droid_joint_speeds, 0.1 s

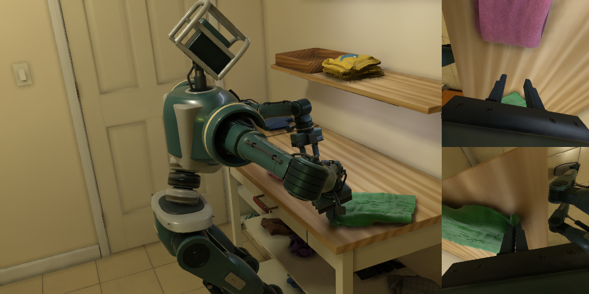R joints 62 86 -90 133 70 -48 -38, 329 -264 809, 24 32 -92, -97 8 -23, 4. L joints 66 27 -71 105 72 -89 -17, 434 36 866, 6 -22 -97, 100 4 5, 37. Torso joints 346. Base. Camera -376 -1358 1524, 30 89 -33, 93 -35 -9

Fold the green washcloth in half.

[0.00, 0.00, 0.00, -0.01, 0.01, 0.01, -0.01, 1.00, 0.07, -0.35, -0.08, -0.41, 0.10, 0.05, -0.65, 0.66, 0.000, 0.000, 0.000, 0.00]
